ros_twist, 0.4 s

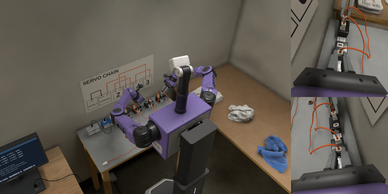R 565 -309 88, 3 67 -74, 100 -4 0, 16. L 571 -132 87, -3 -69 -72, -100 4 0, 16. Base. Camera -698 775 1550, 60 -43 -67, -58 -81 0

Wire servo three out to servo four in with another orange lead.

right_twist: {linear: {x: 0.000, y: 0.000, z: 0.002}, angular: {x: 0.00, y: 0.00, z: 0.00}}
right_gripper: {position: 0.000}
left_twist: {linear: {x: -0.001, y: -0.002, z: 0.003}, angular: {x: 0.00, y: -0.01, z: 0.00}}
left_gripper: {position: 0.000}
cmd_vel: {linear: {x: 0.000, y: 0.000}, angular: {z: 0.000}}
